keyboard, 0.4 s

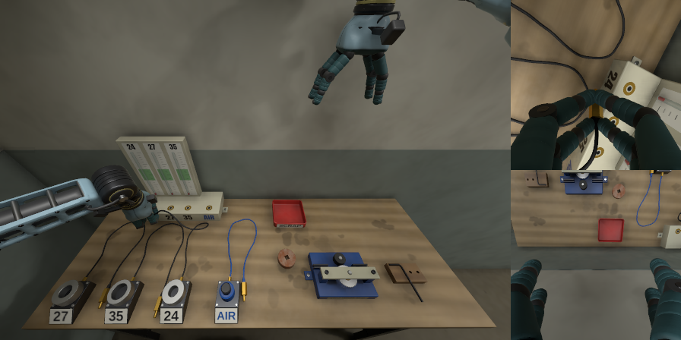R 199 124 396, 0 100 0, -100 0 -1, 112, tips 19 -66 131, 19 66 131, -19 66 131, -19 -66 131. L -349 482 324, -17 95 27, -39 -32 86, 0, tips 19 4 129, 19 -6 130, -19 -8 131, -19 9 131. Base. Camera 581, 0 66 75, 100 0 0

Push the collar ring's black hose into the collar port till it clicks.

L> a15 r11 w9 i5 q11 l12
